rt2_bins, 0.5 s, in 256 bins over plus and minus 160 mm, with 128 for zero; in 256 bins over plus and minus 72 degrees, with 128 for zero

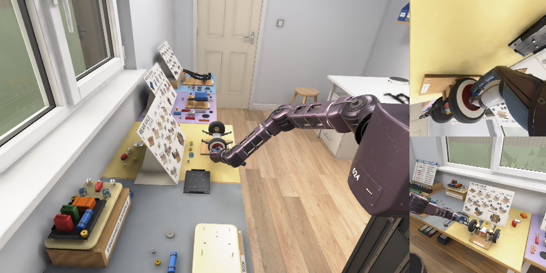R 454 -553 67, 3 -100 0, 71 2 -70, 8, tips 12 27 105, 20 47 106, 5 49 105, -8 36 48, -18 34 44. Base. Camera 491 466 734, 2 -86 -50, -100 -5 3

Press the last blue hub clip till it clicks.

0 128 128 128 128 128 128 192 129 124 127 128 134 128 128 134 128 128 128 131 128 127 131 128 128 128
